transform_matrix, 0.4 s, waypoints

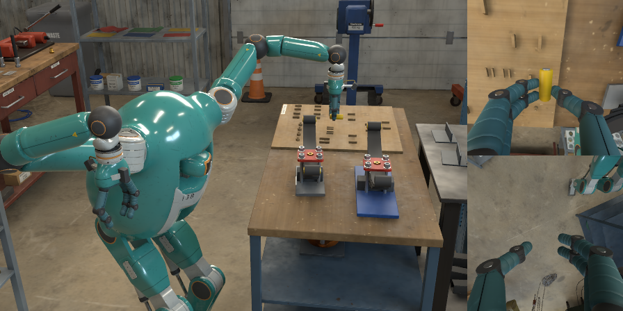R 267 -460 233, 0 0 -100, 0 100 0, 40, tips 0 -29 145, 12 28 146, -12 28 146. L 337 635 135, -1 1 -100, 39 -92 -2, 15, tips 0 17 145, 12 -16 147, -12 -16 147. Base. Camera 1116 -1247 886, -50 76 -41, 84 54 -4
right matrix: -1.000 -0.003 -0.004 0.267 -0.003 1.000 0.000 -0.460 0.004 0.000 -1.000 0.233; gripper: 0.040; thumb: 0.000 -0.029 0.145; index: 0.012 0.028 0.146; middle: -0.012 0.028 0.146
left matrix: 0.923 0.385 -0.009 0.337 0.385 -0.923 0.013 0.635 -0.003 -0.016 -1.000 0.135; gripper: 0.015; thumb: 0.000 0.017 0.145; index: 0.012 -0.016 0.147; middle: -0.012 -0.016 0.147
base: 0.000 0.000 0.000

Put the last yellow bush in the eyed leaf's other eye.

right matrix: -1.000 -0.003 -0.003 0.267 -0.003 1.000 0.001 -0.460 0.003 0.001 -1.000 0.233; gripper: 0.041; middle: -0.012 0.027 0.146
left matrix: 0.919 0.393 -0.002 0.411 0.393 -0.919 -0.004 0.511 -0.003 0.003 -1.000 0.171; gripper: 0.001; thumb: 0.000 0.007 0.141; index: 0.012 -0.009 0.144; middle: -0.012 -0.008 0.144
